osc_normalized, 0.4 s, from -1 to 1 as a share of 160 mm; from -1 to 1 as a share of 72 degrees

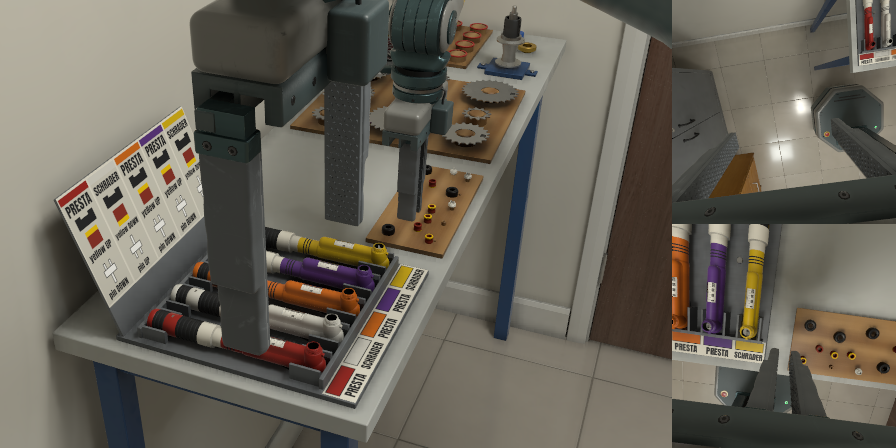R 474 -104 932, 0 1 -100, 1 -100 -1, 15. L 360 499 1252, 0 0 -100, 0 -100 0, 128. Base. Camera 179 886 1542, 32 -79 -53, -92 -38 1

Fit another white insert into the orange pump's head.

[-0.100, -0.534, -0.026, 0.000, 0.000, 0.000, 0.76, 0.000, 0.000, 0.000, 0.000, 0.000, 0.000, -1.00, 0.000, 0.000, 0.000]
